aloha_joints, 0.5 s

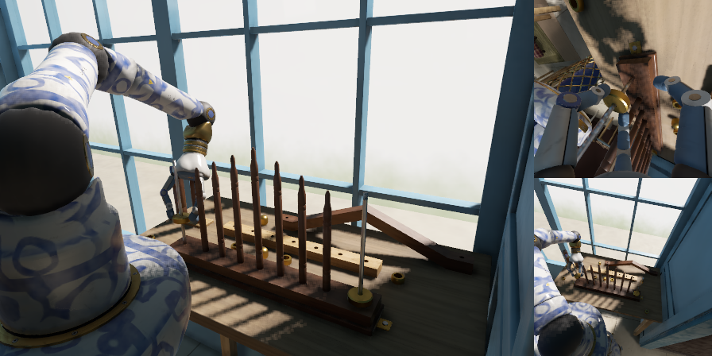R joints -52 70 -50 76 44 91 40, 437 196 106, -53 -15 -83, 64 -72 -27, 63, tips 0 -29 148, 48 28 147, -28 18 148. Torso joints 570. Base. Camera -115 -400 473, 79 51 -34, 53 -85 -4
[-0.915, 1.222, -0.870, 1.334, 0.768, 1.582, 0.707, 0.44, 0.000, -0.029, 0.148, 0.048, 0.028, 0.147, -0.028, 0.018, 0.148, 0.570, 0.000, 0.000, 0.000]

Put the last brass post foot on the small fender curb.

[-0.888, 1.322, -0.826, 1.293, 0.818, 1.507, 0.708, 0.34, 0.000, -0.024, 0.147, 0.048, 0.028, 0.147, -0.023, 0.011, 0.146, 0.571, 0.000, 0.000, 0.000]
